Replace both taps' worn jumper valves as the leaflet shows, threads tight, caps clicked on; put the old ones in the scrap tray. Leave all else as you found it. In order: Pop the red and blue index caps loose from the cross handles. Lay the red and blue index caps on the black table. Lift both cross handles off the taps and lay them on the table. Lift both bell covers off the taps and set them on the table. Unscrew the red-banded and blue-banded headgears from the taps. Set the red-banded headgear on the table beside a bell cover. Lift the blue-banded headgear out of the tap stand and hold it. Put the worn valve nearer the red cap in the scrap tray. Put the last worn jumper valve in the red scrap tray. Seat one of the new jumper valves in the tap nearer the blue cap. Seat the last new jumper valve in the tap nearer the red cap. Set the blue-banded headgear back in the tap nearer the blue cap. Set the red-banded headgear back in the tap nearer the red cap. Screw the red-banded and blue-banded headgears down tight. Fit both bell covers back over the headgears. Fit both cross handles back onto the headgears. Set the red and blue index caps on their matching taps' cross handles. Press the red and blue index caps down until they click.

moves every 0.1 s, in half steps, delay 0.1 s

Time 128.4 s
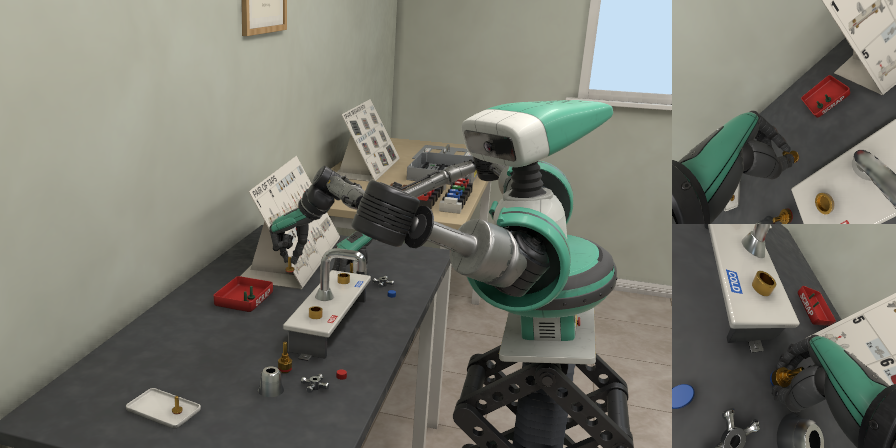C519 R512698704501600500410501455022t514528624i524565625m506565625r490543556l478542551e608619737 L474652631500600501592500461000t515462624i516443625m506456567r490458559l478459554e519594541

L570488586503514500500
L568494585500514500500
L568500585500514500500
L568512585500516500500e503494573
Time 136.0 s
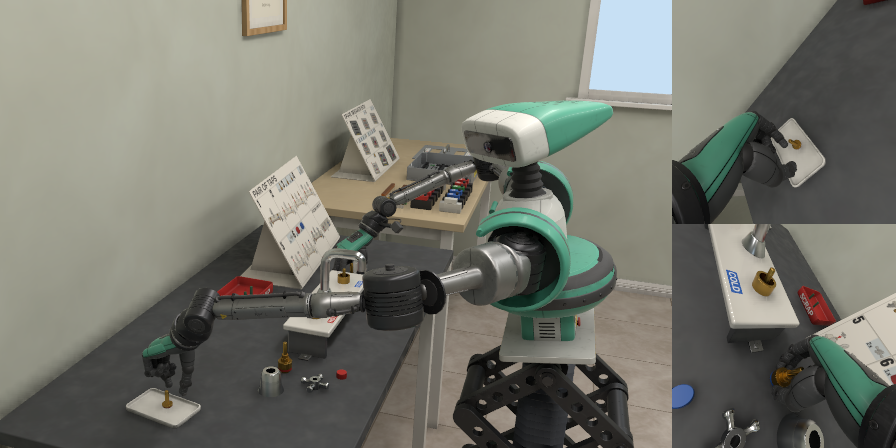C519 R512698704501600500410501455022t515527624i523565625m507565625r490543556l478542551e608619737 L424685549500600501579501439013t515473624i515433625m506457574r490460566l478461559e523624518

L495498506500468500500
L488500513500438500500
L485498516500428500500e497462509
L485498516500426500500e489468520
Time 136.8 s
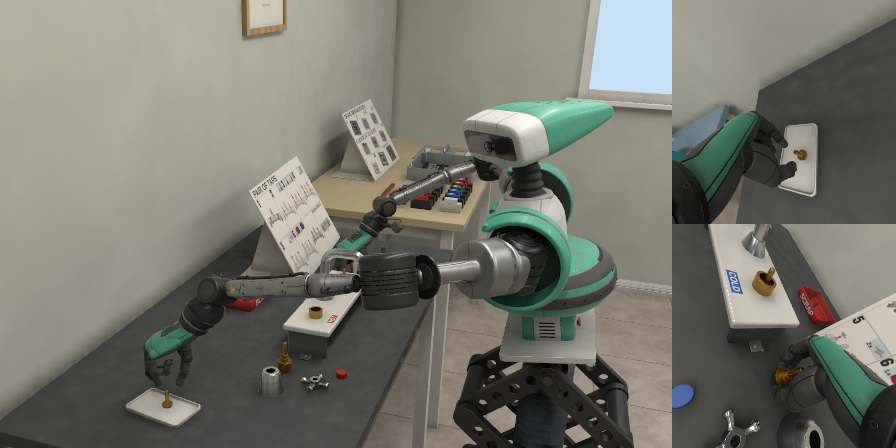C519 R512698704501600500410501455022t515527624i523565625m507565625r490543556l478542551e608619737 L419685554500600502599500512013t515473624i515433625m506457574r490460566l478461559e520618523

hold
hold
hold
L501518501
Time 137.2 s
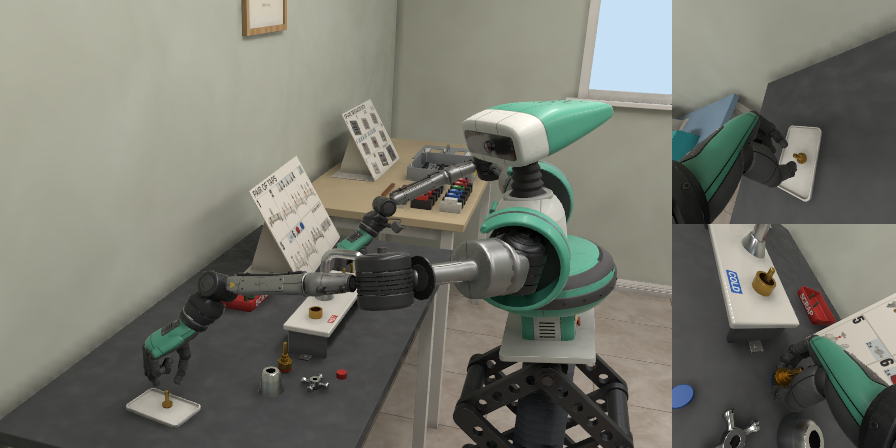C519 R512698704501600500410501455022t515527624i523565625m507565625r490543556l478542551e608619737 L418685554499600502598500521013t515473624i515433625m506457574r490460566l478461559e519619524

L502534504
L500534503
L499524501
L501514499
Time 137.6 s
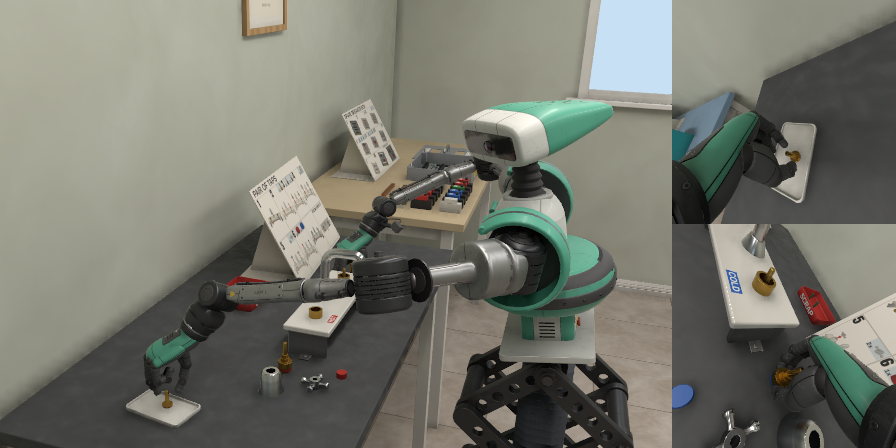C519 R512698704501600500410501455022t515527624i523565625m507565625r490543556l478542551e608619737 L418691555499600501598500521013t515473624i515433625m506457574r490460566l478461559e518621525

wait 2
L500498500
hold
Ri499492498m499493497
Lt500495500i500504500
hold
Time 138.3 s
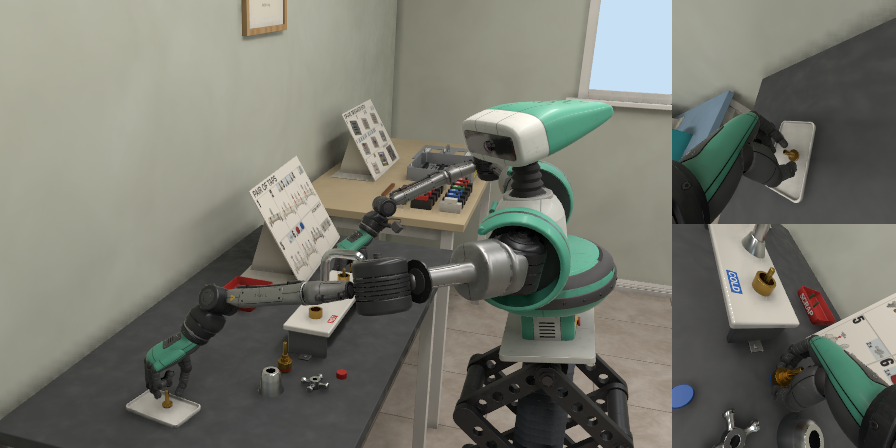C519 R512698704501600500410501455022t515527624i523565625m506564625r490543556l478542551e608619737 L419693555499600502598500521013t515473624i515433625m506457574r490460566l478461559e518622525

Li501505500
Lt500496500i501505500
Lt500496500i501505500
Lt500496500i500505500
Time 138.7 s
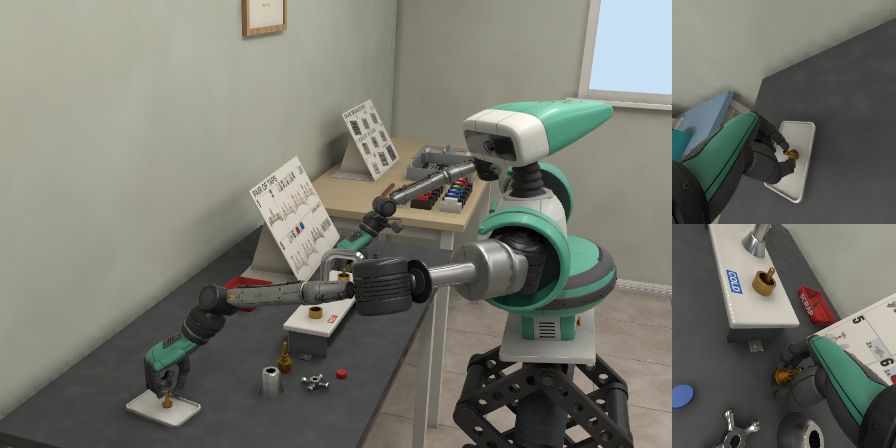C519 R512698704501600500410501455022t515527624i524565625m506564625r490543556l478542551e608619737 L419692555499600502598500521005t515468624i516439625m506457574r490460566l478461559e518622525

Lt500496500i500505500
Lt499496500i500505500
Lt499498500i500501500
Lt500496498i501505498m500500499
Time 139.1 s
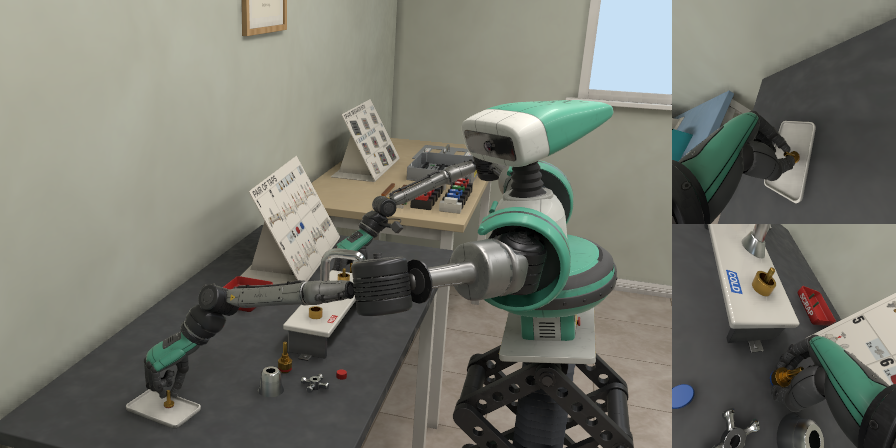C519 R512698704501600500410501455022t515527624i524565625m506564625r490543556l478542551e608619737 L419692555499600502598500521000t515464625i516444626m506457574r490460566l478461559e518622525

Lt501495498i501506498m500500497r500500497l501500497
Lt501494498i501507498
L500492500m500500497r500500497
L500478500m500500497r500500497l500500498
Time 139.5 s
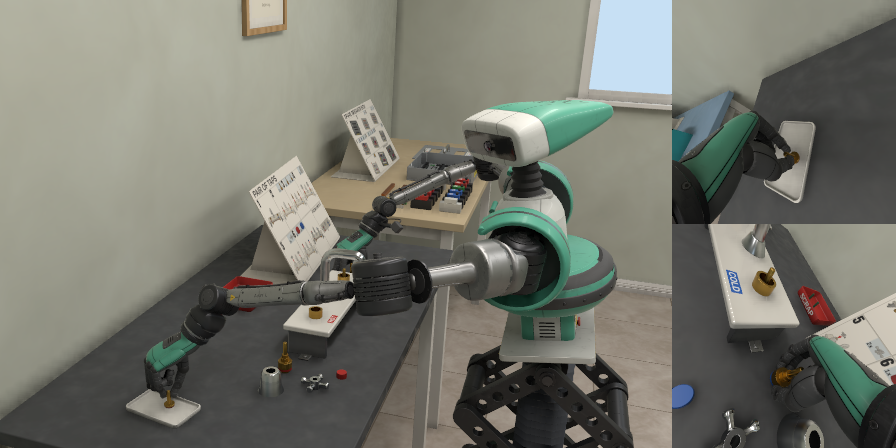C519 R512698704501600500411501455022t515527624i524565625m506564625r490543556l478542551e608619737 L419693555499600502598500521000t515464624i516445626m506457572r490460563l479461557e518622525

L504460504501504499500m500500497l500499498
Rt500515496m500494498 L513446512501514499500
L528438526500524500500m500500497r500499498l500499498
L547434543500532500500e525472464
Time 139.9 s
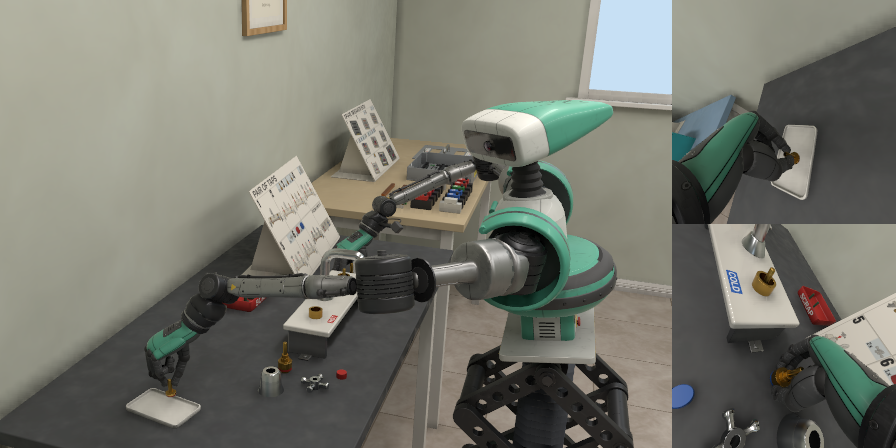C519 R512698704501600500411501455022t515527624i524565625m506564625r490543556l478542551e608619737 L420685556500600502599500517000t515464624i516445626m507456569r490460561l479460555e520619523

L562438557500536500500e530472462
L570448565499536499500
L573456568500534497500
L573460571500534497500
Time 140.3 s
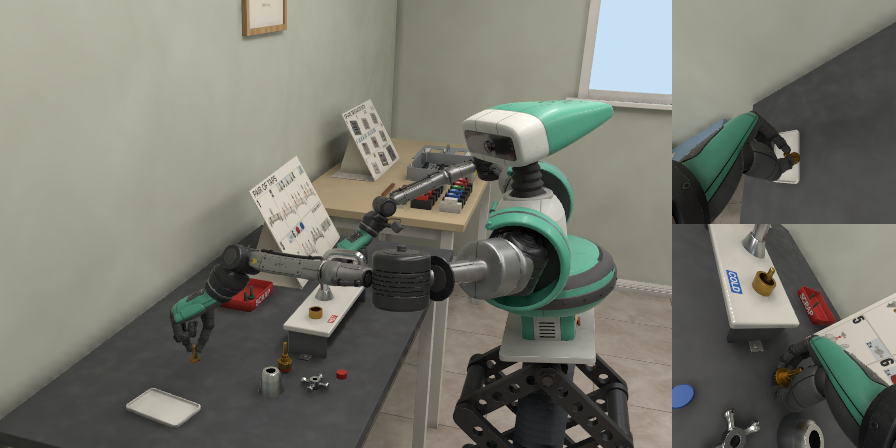C519 R512698704501600500410501455022t515528624i524565625m506564625r490543556l478542551e608619737 L432672567499600501600501492000t515464624i516445626m507456566r490459559l478459553e526614515

L575464572501534499500
L576466571501532499500
L578468572500532497500e508488494
L576470573500532497500e506484500
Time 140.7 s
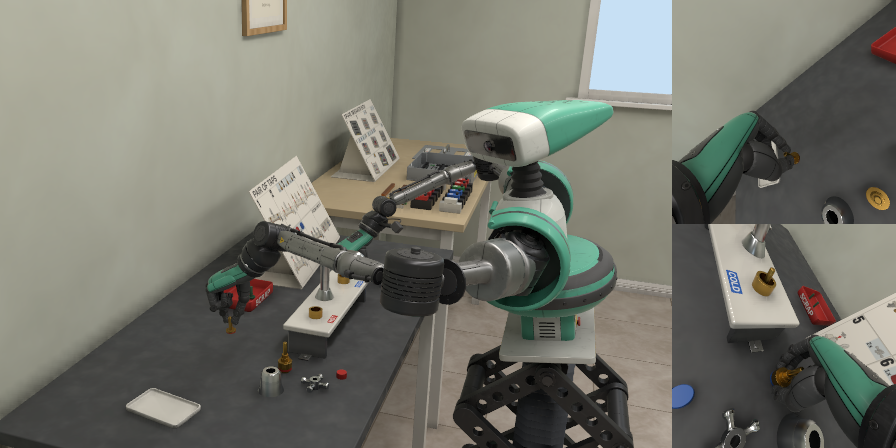C519 R512698704501600500410501455022t515528624i524565625m506564625r490543556l478542551e608619737 L448664582500600501595501468000t515464624i516445626m507456566r490459559l478459553e529613511

L578472575501532499500e501488501
L579478573501532499500e497492506
L576476573501532499500e495484512
L576478573500534497500
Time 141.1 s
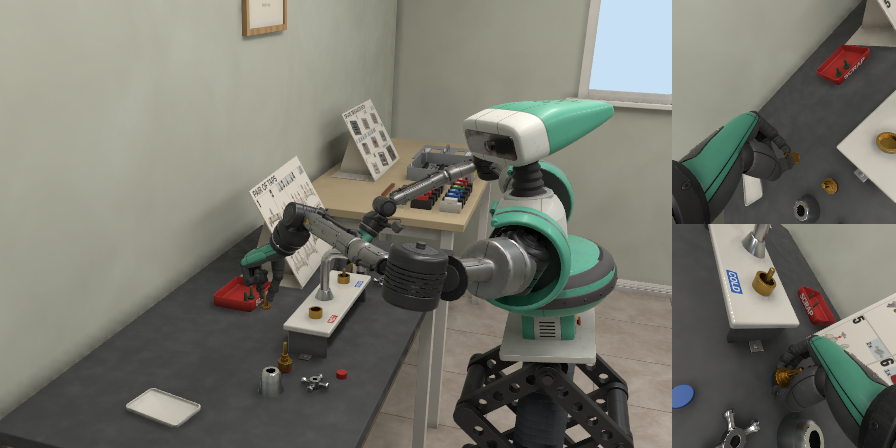C519 R512698704501600500410501455022t514528624i524565625m506564625r490543556l478542551e608618737 L465658598500600501584501446000t515464624i516445626m507456566r490459559l478459553e530611511

L579484573499536499500
L579490573500538500500
L569504564501536499500
L550520546501532499500
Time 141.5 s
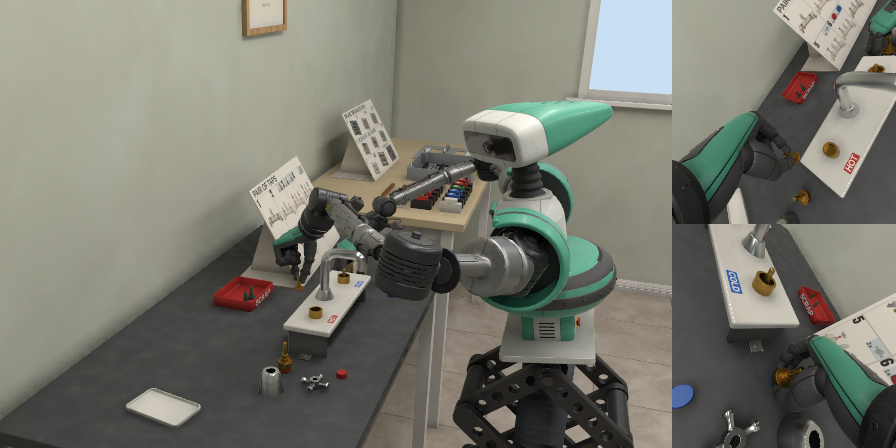C519 R512698704501600500410501455022t514528624i524565625m506564625r490543556l478542551e608619737 L482654614500600500567500426000t515464624i516445626m507456566r490459559l478459553e527608516

L529526527501522499500
L512516511501510499500
Lt502494498r500499500
hold
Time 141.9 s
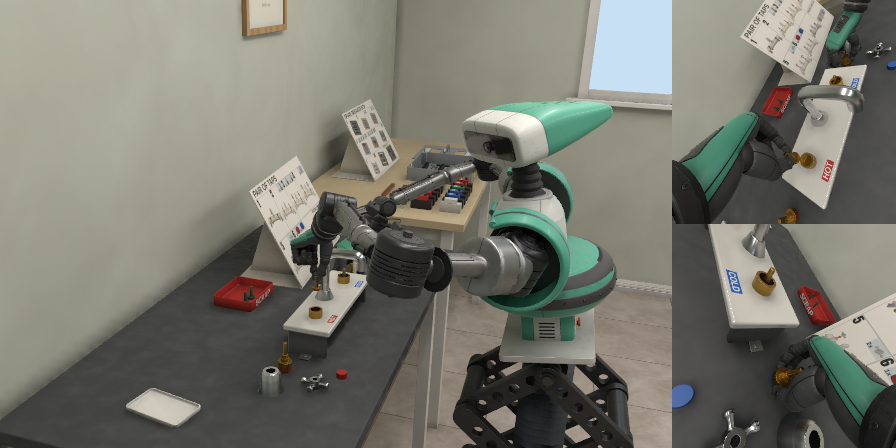C519 R512698704501600500410501455022t514528624i524565625m506564625r490543556l478542551e608619737 L489658621501600500553500415000t515464624i516445626m507456566r490459559l478459553e525609518

hold
hold
L499520504e497500503
L497542509e493504507
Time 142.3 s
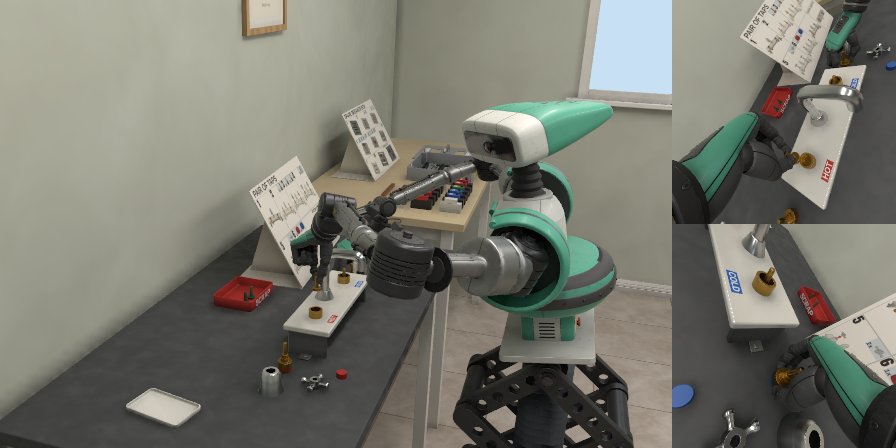C519 R512698704501600500410501455022t514528624i524565625m506564625r490543556l478542551e608619737 L489658621501600501553500415000t516464624i516445626m507456566r490458559l478459553e525609518

L497548506
L499542501
L500532500
L501524501
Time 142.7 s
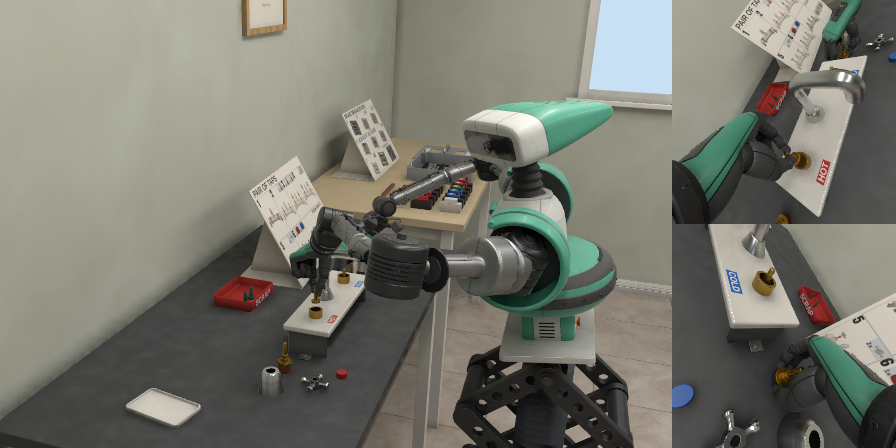C519 R512698704501600500410501455022t514528624i524565625m506564625r490543556l478542551e608619737 L489667622501600501554500416000t516464624i516445626m507456566r490458559l478459553e523611520

L501518501
L500514500
L500514500
L500514500
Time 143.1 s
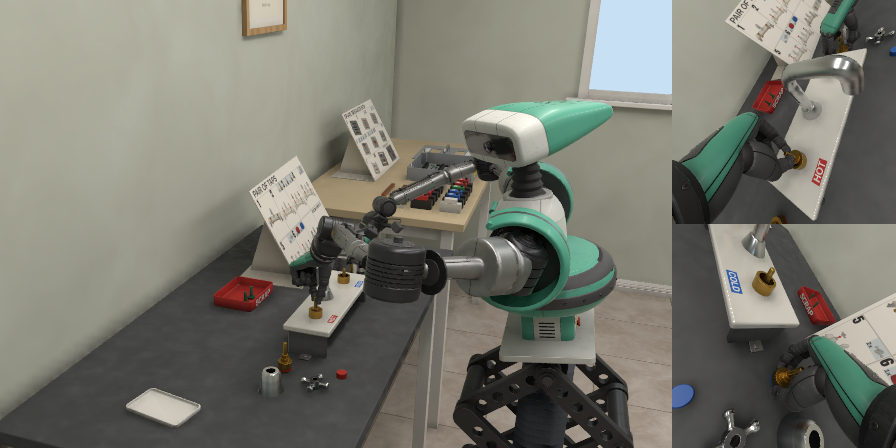C519 R512698704501600500410501455022t514528624i524565625m506564625r490543556l478542551e608619737 L489672622501600501554500416000t516464624i516445626m507456566r490458559l478459553e523612520

L500512500
L500512500
hold
hold
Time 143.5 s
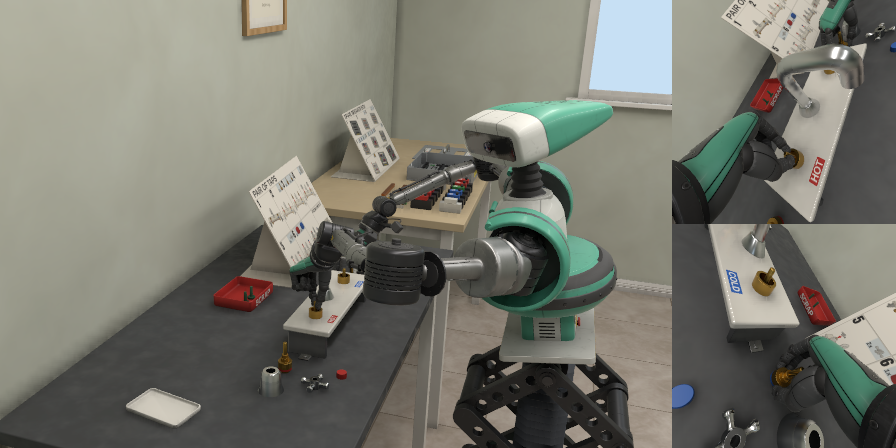C519 R512698704501600500410501455022t514528624i524565625m506564625r490543556l478542551e608619737 L489675622501600501554500416000t516464624i516445626m507456566r490458559l478459553e522613520

hold
Lt500497499i500503499
L500500500t500499500i500501500
L500498500t500501500i500499500
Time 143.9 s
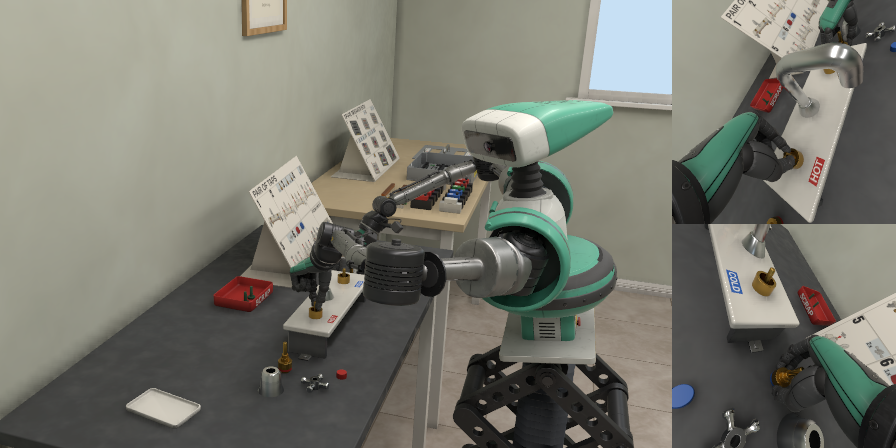C519 R512698704501600500410501455022t514528624i524565625m506564625r490543556l478542551e608619737 L489675622501600501554500416000t516464624i516445626m507456566r490458559l478459553e522614520

Lt500501500i500498500
L500496500t500502500i500497500
L500492500t500503500i499497500
L500480500t500508500i499490500m500500502r500500502l500500502
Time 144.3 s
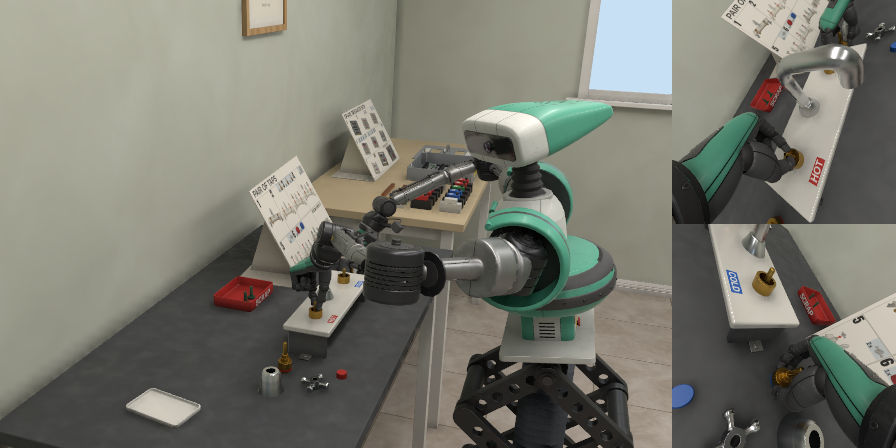C519 R512698704501600500410501455022t514528624i524565625m506564625r490543556l478542551e608619737 L489674622501600501554500416002t516466624i516443626m507456566r490458559l478459553e522613520

L500468500t500513500i499485500l500501504
L500464500t499517500i499482500m500500502e504482498
L500470500t500511500m500500502r500500502l501501503
L500482500t500505500m500500506l501501502
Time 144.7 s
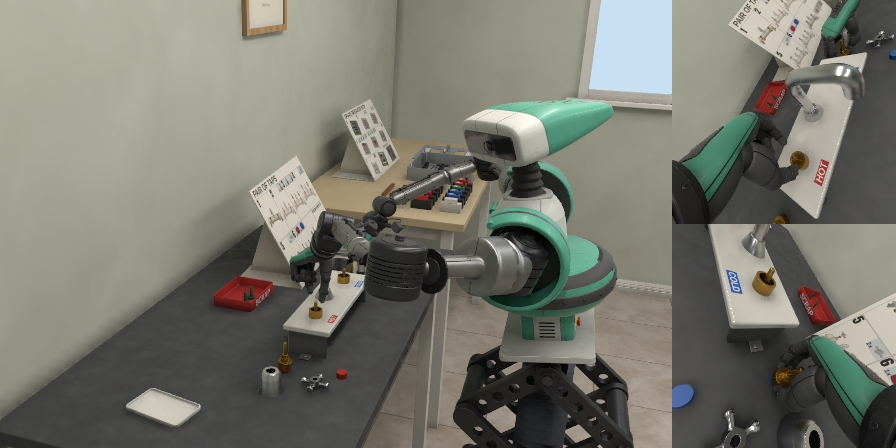C519 R512698704501600500410501455022t514528624i524565625m506564625r490543556l478542551e608619737 L489668622501600501554500416025t515482624i515426626m507456568r490458561l478460557e523611520

Lt500501500r500500502l500500502
Lr500500502
Ll500500501
Lr500501502
Lt500503500i501496500m499500504
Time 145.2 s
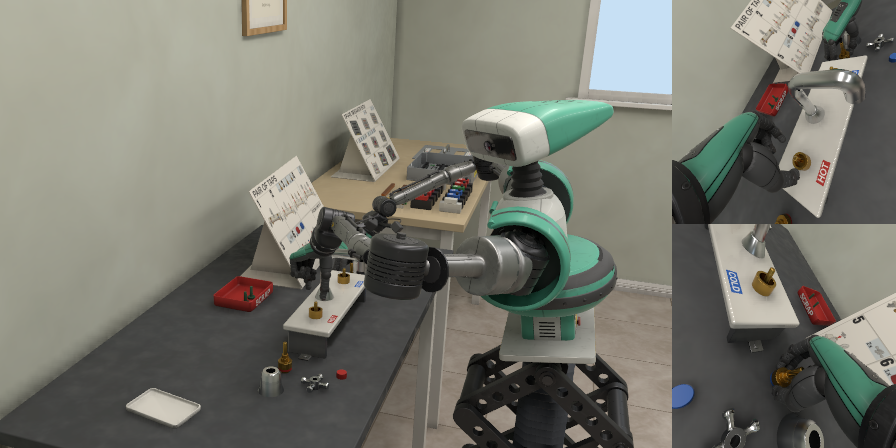C519 R512698704501600500410501455022t514528624i524565625m506564625r490543556l478542551e608618737 L489667622501600501554500416030t515484624i515422626m507456574r490459564l478461559e523610520

Lt500511501i503487501m499496522
Lt500521500i506478500m498474543
Lt500523499i506479499m499448544
Lt500517498i506486498m501445526
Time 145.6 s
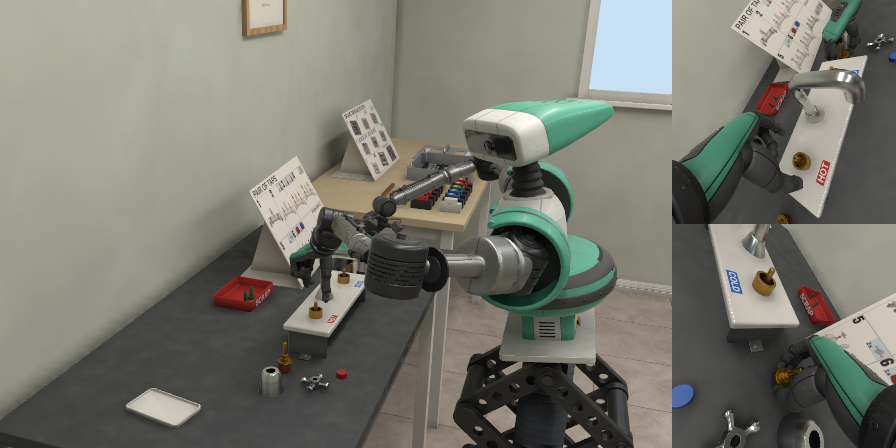C519 R512698704501600500410501455022t514528624i524565625m506564625r490543556l478542551e608618737 L489667622501600501554500416062t515500625i519404626m504443610r490459565l478461560e523610520

Lm502465506
Lm502484499
Lm501494499
L499498499t500498501i500506501m500503500
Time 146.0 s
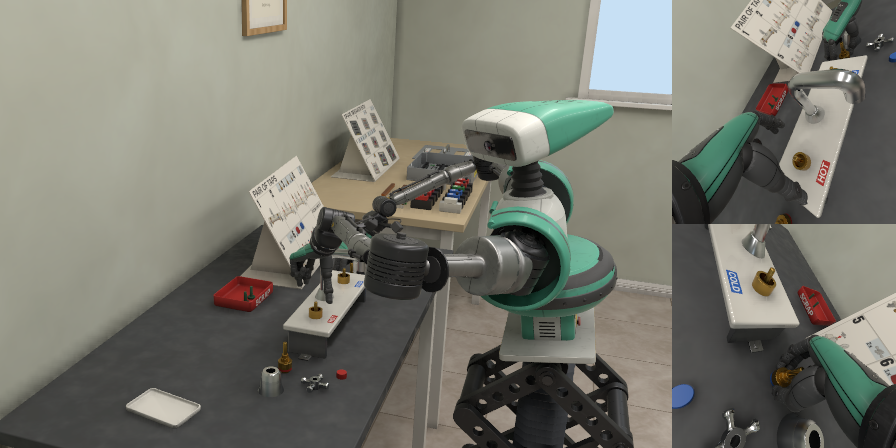C519 R512698704501600500410501455022t514528624i524565625m506564625r490543556l478542551e608618737 L489667622501600501554500416096t515512623i524394624m506395625r490459565l478461560e523610520

L497486492t500492501i500511501m500511500
L492476482500502500500t500487501i500514500m500512500
L484482464500504500500t500487501i500512500m500512500
L474494446500504500500i500512500m500512500
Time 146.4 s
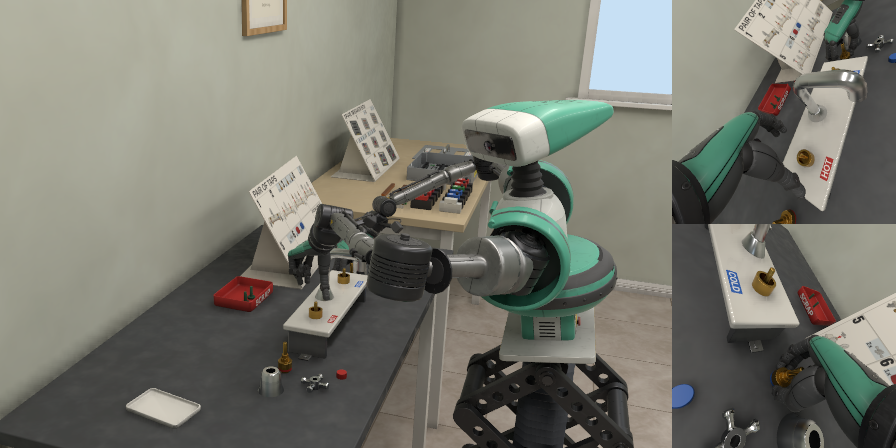C519 R512698704501600500410501455022t514528624i524565625m506564625r490543556l478542551e608618737 L488664619501600501553500415081t515503624i523408625m506406625r490459565l478461560e524610518

L469508436500504500500i500513500m500512500
L468516432500506500500t500497498i500512500m500512500
L468522432t500492499i500505500m500511500
L469526433500504500500t500490500i500505500m500505500
